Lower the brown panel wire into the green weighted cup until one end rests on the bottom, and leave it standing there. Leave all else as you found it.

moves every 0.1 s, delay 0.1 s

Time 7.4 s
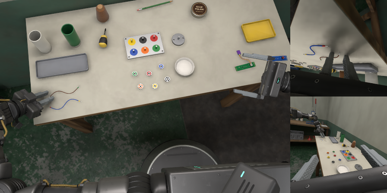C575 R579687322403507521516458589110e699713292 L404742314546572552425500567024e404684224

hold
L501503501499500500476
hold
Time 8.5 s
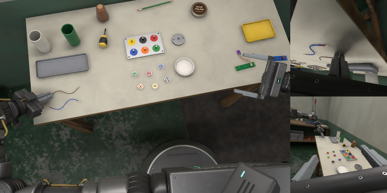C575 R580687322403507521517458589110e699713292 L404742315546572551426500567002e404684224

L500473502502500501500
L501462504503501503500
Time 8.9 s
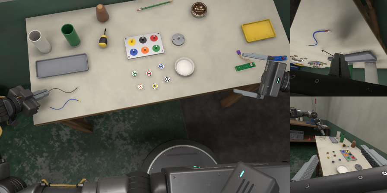C575 R579687322403507521516458589110e699713292 L404730316544572553426496567002e404683224

L504463511507503508500
L503473509505503506500
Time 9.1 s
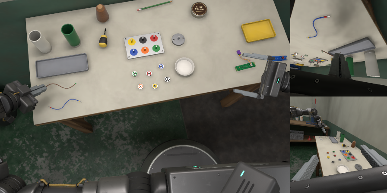C575 R579687323403507521516458589110e699713292 L405722318541572556428488568002e404682224

L502486506503502503500
L501495503
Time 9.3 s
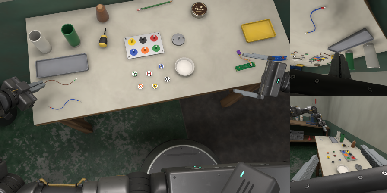C575 R579687322403507521516458589110e699713292 L406717320539572557430484569002e404680225

hold
hold
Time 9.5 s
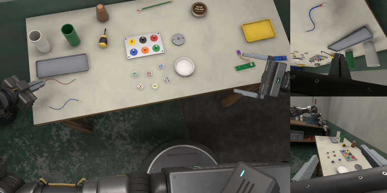C575 R579687322403507521516458589110e699713292 L406716320539572558430483569002e404680225

hold
hold
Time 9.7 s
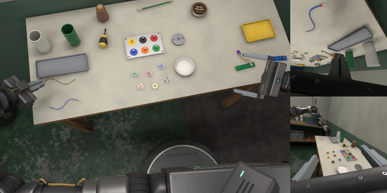C575 R579687322403507521516458589110e699713292 L406716320540571558430483569002e404680225

hold
hold
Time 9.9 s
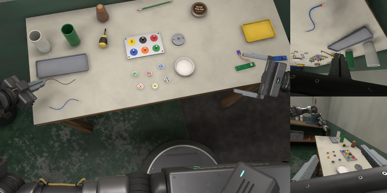C575 R579687322403507521516458589110e699713292 L406716320540571558430483569002e404680225

hold
L501494503502501503500
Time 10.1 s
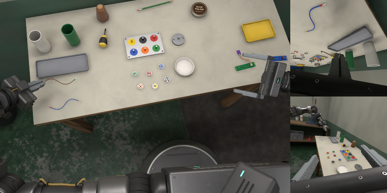C575 R579687322403507521516458589110e699713292 L406716320540571558430483569002e404680225

L503488507505502507500
L506477516509504513500
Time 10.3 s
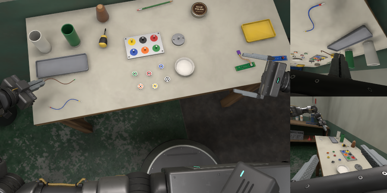C575 R579687322403507521516458589110e699713292 L406715321538571559431480569002e404680225

L508470524512505518500
L511464531513507523500
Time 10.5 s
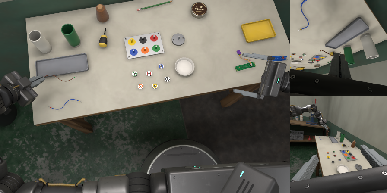C575 R579687322403507521516458589110e699713292 L407710324533571562436469570002e404679225

L513464536513507526500
L515465538511507528500
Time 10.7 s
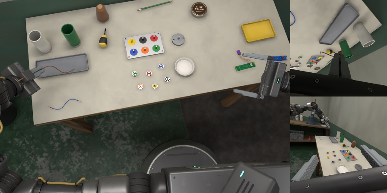C575 R579687322403507521517458589110e699713292 L409703331524570567446452569002e404677227

L515467539509507529500
L516469541507507530500
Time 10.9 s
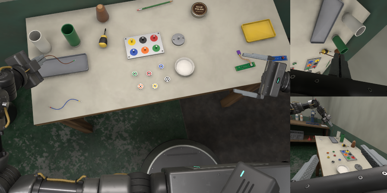C575 R579687322403507521517458589110e699713292 L412696339513569571460438568002e404671231

L516471542505507531500
L516475542503506531500
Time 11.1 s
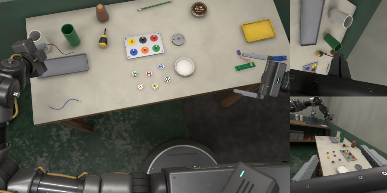C575 R579687322403507521517458589110e699713292 L415690348502568573478429567002e406664237

L515477541500506532500
L515481540497505533500
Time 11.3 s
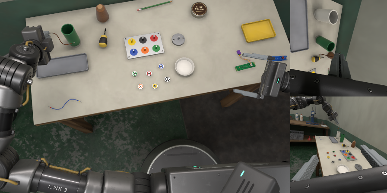C575 R579687322403507521517458589110e699713292 L418685356491566574497425566002e409655245

L514485537495505532500e533462547
L512490532493505530500e535469545
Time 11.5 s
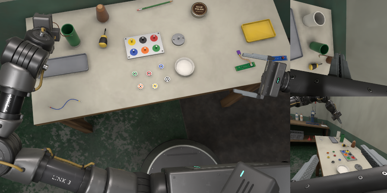C575 R579687322403507521517458589110e699713292 L421681364478565573517429568002e415646254

L509494526491504526500e534475539
L507497519491503522500
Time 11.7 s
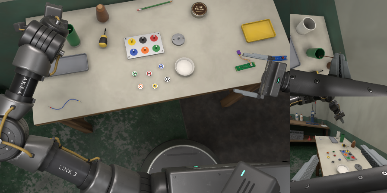C575 R579687323403507521517458589110e699713292 L424679370468564570533438571002e421640263

L505499513493502517500
L503501508495501512500
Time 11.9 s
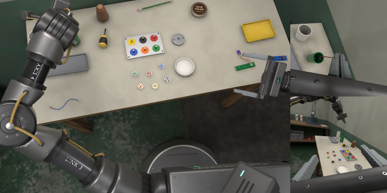C575 R579687323403507521517458589110e699713292 L425679374460563567542448574002e428635271

L501501505497501507500
hold
